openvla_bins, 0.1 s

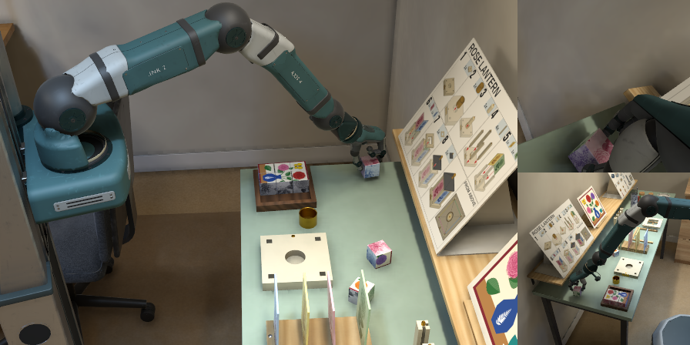R 281 -27 1806, 14 76 63, 89 -38 26, 24, tips 15 18 124, 15 72 125, 7 43 69. Base. Camera 1129, -4 -80 -60

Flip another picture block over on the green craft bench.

127 132 130 131 130 131 24 128 128 128 128 128 128 128 128 128 128 128 128
